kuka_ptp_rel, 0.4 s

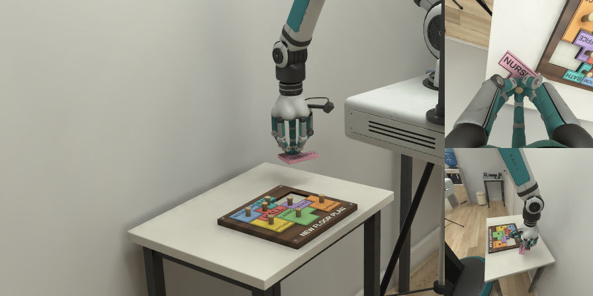R joints 4 49 100 0 30 -70, 595 -39 101, 1 0 -100, 42 91 0, 8, tips 0 -12 146, 11 -4 146, 7 10 146, -7 10 146, -11 -4 146. Torso joints 812. Base. Camera -769 1166 752, 77 -55 -33, -60 -80 -6

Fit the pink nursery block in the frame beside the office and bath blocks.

PTP_REL {A1 -2.38, A2 -2.65, A3 5.67, A4 0.11, A5 -2.67, A6 44.98}
GRIP(0.0)
